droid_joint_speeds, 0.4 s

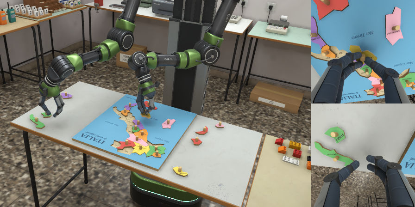R joints 20 20 69 -33 -69 -112, 579 -451 69, 4 5 -100, -18 98 4, 16, tips 0 -17 146, 12 16 147, -12 16 147. L joints -50 12 82 -36 -108 -74, 400 -72 79, -3 -2 -100, 45 89 -3, 3, tips 0 11 145, 12 -12 147, -12 -7 146. Torso joints 698. Base. Camera 1589 337 828, -83 -25 -49, -33 94 6

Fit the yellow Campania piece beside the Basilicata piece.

[0.24, 0.26, -0.43, 0.11, 0.33, -0.10, 0.87, 0.000, 0.000, 0.000, 0.000, 0.000, 0.000, 0.000, 0.000, 0.000, -0.20, 0.30, -0.47, 0.10, 0.00, 0.29, 1.00, 0.000, 0.000, 0.000, 0.000, 0.000, 0.000, 0.000, 0.000, 0.000, 0.000, 0.000, 0.000, 0.000]
